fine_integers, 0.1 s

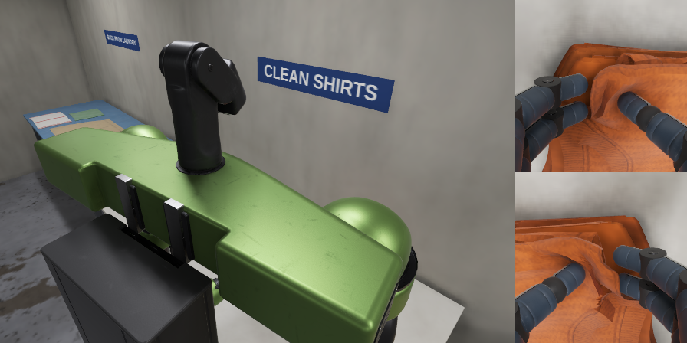R 515 -92 88, 25 0 -97, -97 0 -24, 21, tips 0 -21 145, 12 18 146, -12 17 146. L 511 131 88, 25 1 -97, 97 4 25, 22, tips 0 21 145, 12 -18 146, -12 -17 146. Base. Camera -230 -293 1017, 70 51 -50, 59 -81 -1
51523,-9152,8781,-20924,20900,-2637,2114,0,-2080,14499,1152,1769,14640,-1151,1719,14605,51116,13091,8831,20437,21361,2620,2189,0,2129,14498,1151,-1840,14616,-1152,-1699,14610,0,0,0

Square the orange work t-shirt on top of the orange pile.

51040,-9133,8798,-21019,21477,-1972,5379,0,-3660,14522,1151,3439,14674,-1151,3480,14625,50649,13071,8857,20507,22009,2049,5207,0,3574,14520,1152,-3399,14656,-1151,-3367,14653,-7,-1,0
